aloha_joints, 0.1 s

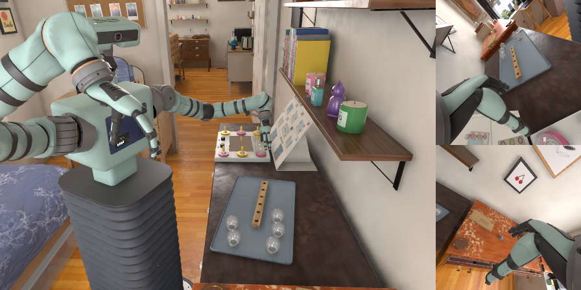R joints 98 89 -49 100 132 -116 75, 452 -329 494, 0 0 -100, 100 0 0, 81, tips 13 -10 103, 18 89 104, 3 90 105. L joints 9 61 18 81 126 -110 -29, 396 516 124, 0 0 -100, -58 81 0, 80, tips 12 7 104, 18 -86 105, 3 -86 105. Torso joints 300. Base. Camera 811 -661 713, -44 78 -43, 88 48 -2
[0.153, 1.059, 0.323, 1.412, 2.195, -1.922, -0.506, 0.99, 0.012, 0.007, 0.104, 0.018, -0.086, 0.105, 0.003, -0.086, 0.105, 1.703, 1.550, -0.848, 1.745, 2.297, -2.021, 1.312, 1.00, 0.013, -0.010, 0.103, 0.018, 0.089, 0.104, 0.003, 0.090, 0.105, 0.300, 0.000, 0.000, 0.000]

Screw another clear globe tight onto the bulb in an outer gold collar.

[0.202, 0.974, 0.258, 1.555, 2.029, -1.814, -0.341, 0.99, 0.012, 0.007, 0.105, 0.018, -0.085, 0.106, 0.003, -0.086, 0.105, 1.699, 1.551, -0.847, 1.747, 2.295, -2.017, 1.311, 1.00, 0.013, -0.010, 0.103, 0.018, 0.089, 0.104, 0.003, 0.090, 0.105, 0.301, 0.000, 0.000, 0.000]
